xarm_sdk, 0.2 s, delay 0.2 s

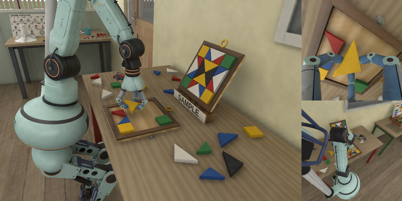R 217 -250 869, 1 1 -100, 100 0 1, 41, tips 0 -30 132, 24 13 132, -25 13 132. Base. Camera -36 -1009 1323, 36 81 -47, 92 -39 2
arm.set_servo_cartesian([217.0, -250.4, 869.1, 179.4, -0.4, 89.9])
arm.set_gripper_position(244)
arm.move_thumb(0.0, -30.3, 132.2)
arm.move_index(23.6, 13.1, 131.8)
arm.move_middle(-24.7, 12.8, 131.7)
base.move(0.0, 0.0, 0.0)

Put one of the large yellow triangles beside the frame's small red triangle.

arm.set_servo_cartesian([205.2, -276.5, 861.1, 179.6, 0.2, 89.1])
arm.set_gripper_position(157)
arm.move_thumb(0.0, -24.7, 130.0)
arm.move_index(17.9, 8.6, 128.8)
arm.move_middle(-18.5, 8.2, 128.6)
base.move(-0.1, 0.0, 0.0)
